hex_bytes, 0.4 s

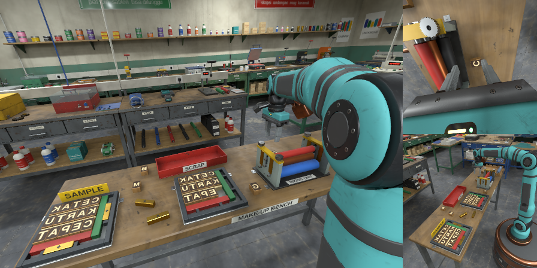R 294 369 718, -1 100 0, -34 0 94, 52. Camera 498, -2 43 90, 100 5 0

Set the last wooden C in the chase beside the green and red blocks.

676882AB6800800800874
